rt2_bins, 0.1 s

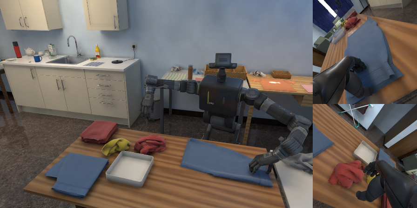R 521 -326 213, -9 -2 -100, 97 21 -9, 60, tips 15 9 125, 21 84 125, 4 84 126, -12 85 122, -28 87 109. L 497 362 19, 0 0 -100, -21 98 0, 60, tips 15 -9 124, 21 -84 126, 4 -84 125, -12 -85 121, -28 -87 110. Base. Camera 1535 320 843, -78 -46 -42, -50 87 -2

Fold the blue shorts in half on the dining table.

0 128 128 128 128 128 128 96 128 128 128 128 128 128 128 128 128 128 128 128 128 128 128 128 128 127 128 128 128 95 128 128 128 128 128 128 128 128 128 128 128 128 128 128 128 128 128 128
